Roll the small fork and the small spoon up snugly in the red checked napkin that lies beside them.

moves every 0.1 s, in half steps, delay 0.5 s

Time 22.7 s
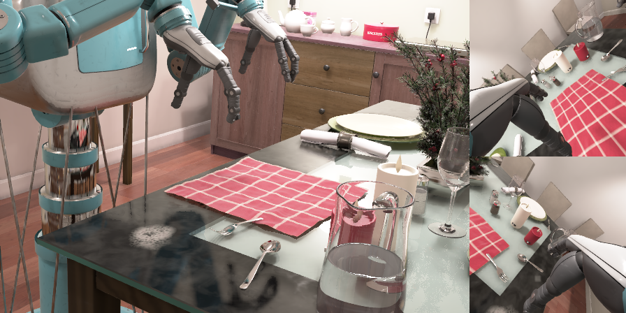C519 R492568506500600500585500448096t515488623i521606624m504606625e415542477 L522566592500600500415500552096t515512623i521394624m504394625e477572645

hold
B501504499
B503515497
B505529494
B508542491
B510551488
B511556487
B511558487
B510555488
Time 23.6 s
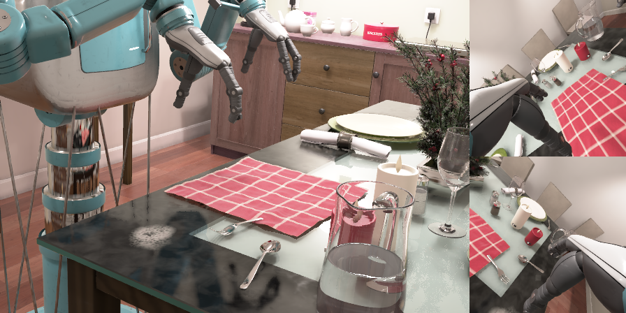C519 R495568510500600500585500447096t515488623i521606624m504606625e418542482 L526566595500600500415500553096t515512623i521394624m504394625e481572649

B509548490
B507537492
B505524494
B502510497
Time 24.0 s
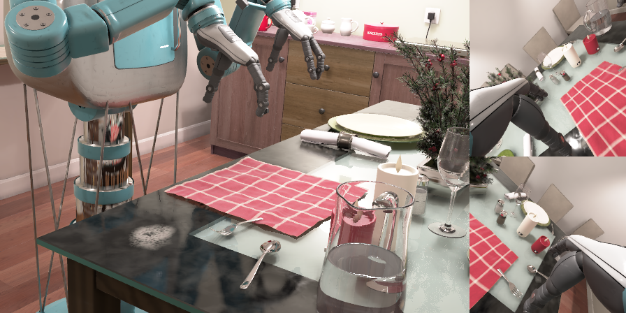C519 R509568525500600500583500444096t515488623i521606624m504606625e430542499 L543566609500600500417500556096t515512623i521394624m504394625e500572664

hold
hold
Rm500499500 B500501500
Ri498500500m500488501
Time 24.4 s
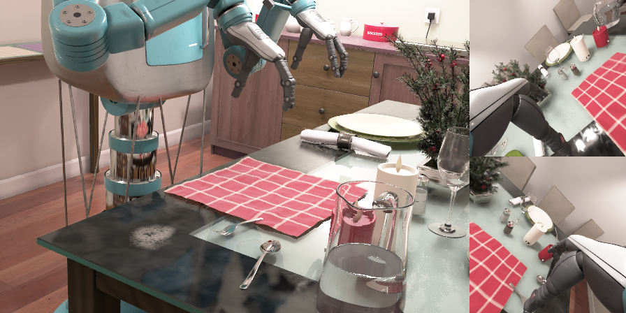C519 R519568535500600500582500442096t515488623i521606624m504606625e438542510 L554566619500600500418500558096t515512623i521394624m504394625e511572674

Ri496500500m500457488
Ri495500500m501442464
Rm502454454
Ri498500500m502478464
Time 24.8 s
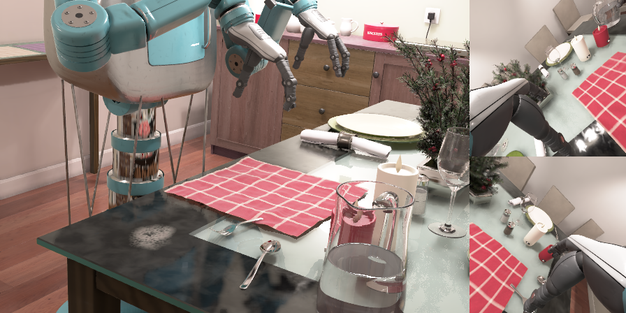C519 R519568536500600500581500442096t515488623i521606624m504606625e440542512 L555566619500600500419500558096t515512623i521394624m504394625e514572675

hold
Rm501498493
Rm500500495
R497506497500502500500t500505501i499495501 L498506501t500496501i500505501m500505500
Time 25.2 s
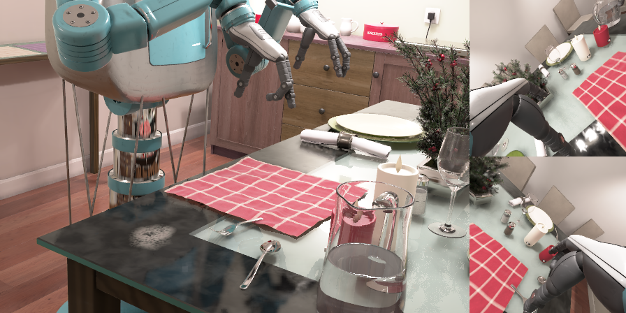C519 R519568536500600500581500442077t515488623i517605624m505555604e440542512 L555566619500600500419500558096t515512623i521394624m504394625e514572675

R492518491500504500500t500510501i499489501m500500498 L494518501t500490501i500510501m500511500
R482534479500508500500t500512501i500489501 L487538499t500489501i500512501m500512500
R472554464500514500500t500512500i500488496 L480560500t500488500i500512500m500512500
R464572457500518500500t500511494i500487488 L474576500t500488500i500511500m500512500
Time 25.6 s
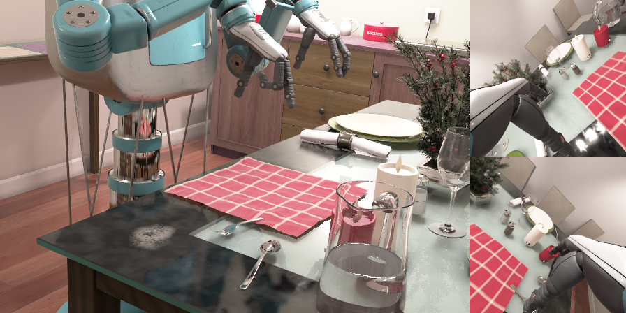C519 R519568536500600500581500442072t515488623i516605624m506543577e440542512 L555566619500600500419500558096t515512623i521394624m504394625e514572675

R458582453500520500500t500512487i501486483 L470586500t500488500i500511500m500512500
R458586453500520500500t500512483i501489486 L470590500t500487500i500511500m500512500
R461588454500518500500t500509487i501490493e447508503 L470586502t500488500i500512500m500512500
R464588457500514500500t501511493i501490498 L475572502t500499500i500501500m500501500
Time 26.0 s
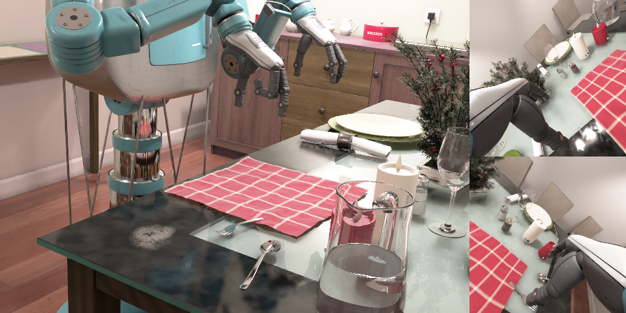C519 R516575532500600500578500437053t515500624i515592625m506544574e434543512 L553574619500600500419500558079t515500624i521407626m504406625e507573680

R468584461500510500500t501510497i500495500 L482552499t501487498i500508499m500504499
R473574468500508500500t501505499i501495500 L488532498t500499500i500503500m500504500
R480554478497506499500 L496514500t500497500m500505500
R487534486497504499500 Lt500495500i500505500m500502500
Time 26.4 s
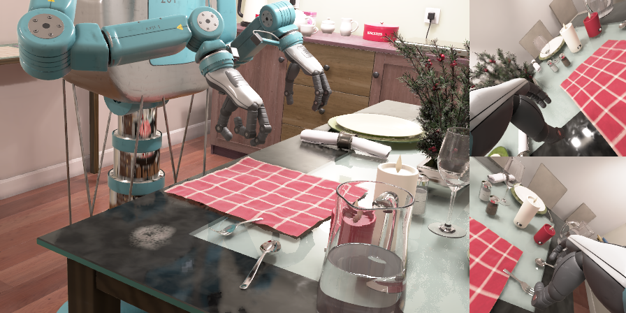C519 R507593522500600500568500427030t516515609i516575608m506544574e422546513 L547592619500600500419500558050t515486624i521421626m504421625e493573690

R495514493500502500500t500501500 Lt501480495i500513497m500505498
R499504498t500501500 Lt500499500i500501500m500501500
Rt500503500 Lt499505501i500496501
Rt500501499i500498499 Lm500498501
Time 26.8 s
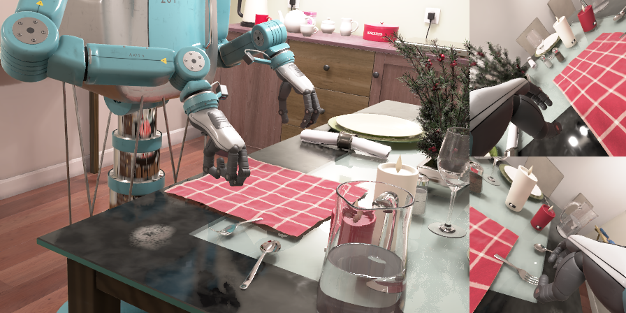C519 R502608515500600500563500423018t517523606i517568608m506544574e415548515 L544600619500600500419500558039t516481624i521426625m504426625e488572693

R504504505t500501500i499500500 Li500496500
R512514508t501501500
R522528515
R531542522t500501500i500501500
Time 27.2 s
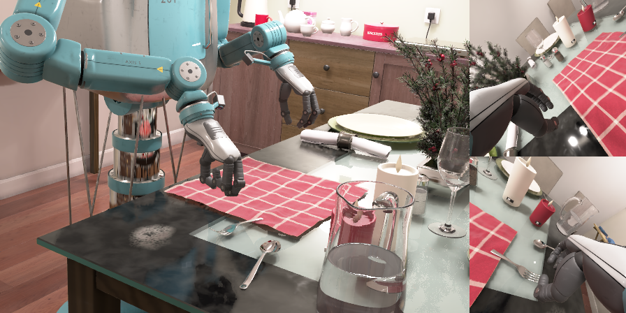C519 R501610514500600500563500422017t517524606i518567608m506544574e415549515 L544600619500600500419500558030t516474623i521430625m504428625e488572693

R532552523
R523552518500502500500e529522522
R513548510
R506538504499500498500
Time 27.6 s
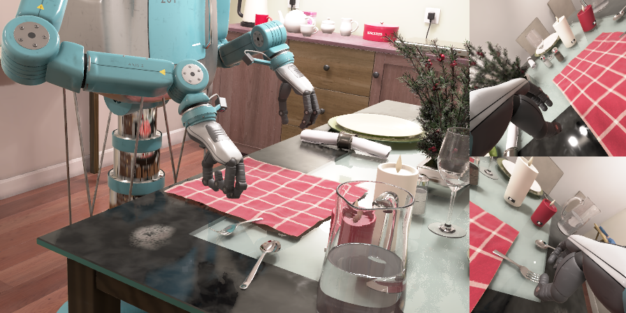C519 R503613516500600500563500422015t517526606i517567608m506544574e417551517 L544600619500600500419500558037t515479624i521427625m504427625e488572693

R501528502
R500514500
L500500500500498500500
hold
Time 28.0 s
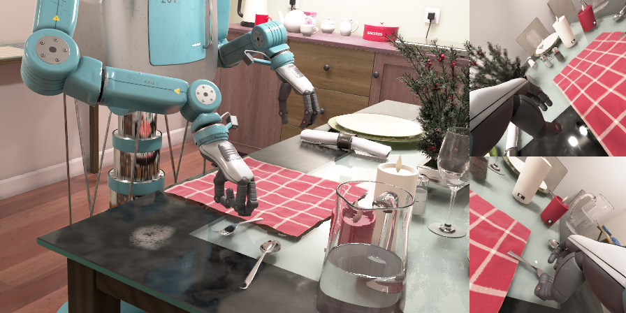C519 R508623519500600500562500422015t517526606i517568608m506544574e424556522 L544600619500600500419500558037t515479624i521427625m504427625e488572693

hold
hold
hold
R499504498
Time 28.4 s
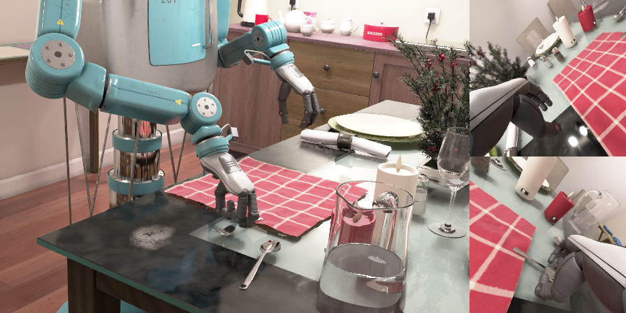C519 R509627520500600500562500422015t517526606i517568608m506544574e424557523 L544600619500600500418500558037t515479624i521427625m504427625e488572692

R499508498
R497512499
R500512500
R500510500
R500510500
R500510500
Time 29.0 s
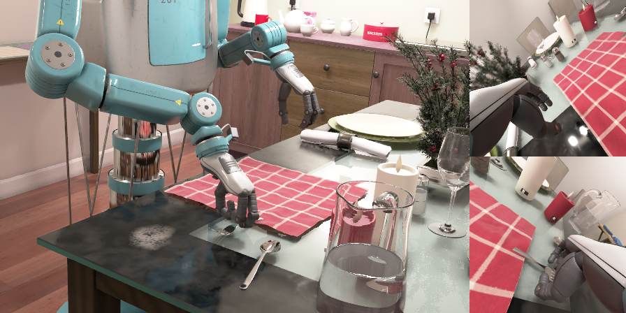C519 R508628519500600500562500422015t517526606i517568608m506544574e424557524 L544600619500600500418500557037t515479624i521427625m504427625e487572692

R500500500
hold
Ri500500501
hold
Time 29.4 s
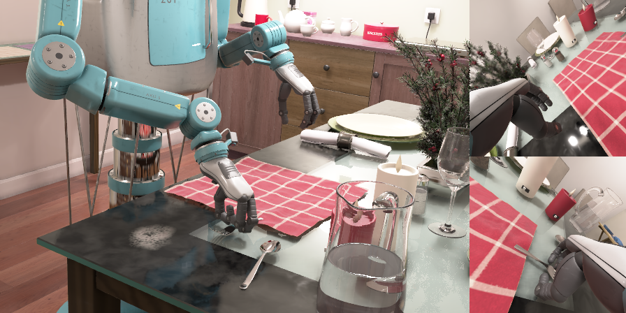C519 R508630519500600500562500422015t517526606i517568608m506544574e424558524 L544600619500600500418500557037t515479624i521427625m504427625e487572692

hold
hold
R501498502
R501494502501500502500t500503500i500497500
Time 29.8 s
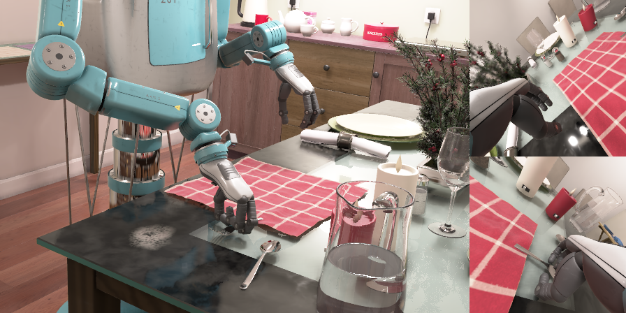C519 R508630519500600500562500422015t517526606i517568607m506544574e424558524 L544600619500600500418500557037t515479624i521427625m504427625e487572692

Rt501505500i501495500
Ri501495500
Ri500495500
Ri500495500
Rt500501500i500495500
Rt500502500i501495500
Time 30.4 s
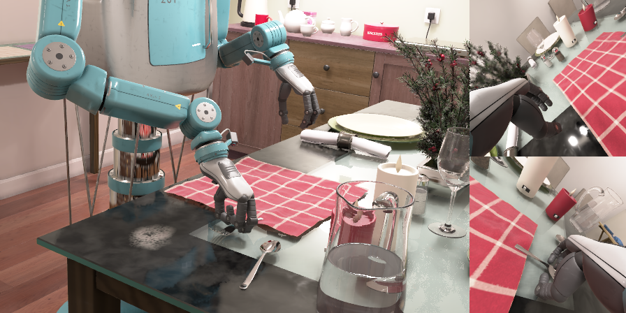C519 R508629520500600500562500422013t517527606i517566608m506544574e424558524 L544600619500600500418500557037t515479624i521427625m504427625e487572692

Rt500503500i501495500
Rt500504500i501495500
Rt500499500i500499499
Rt500501499i500498498m500500498
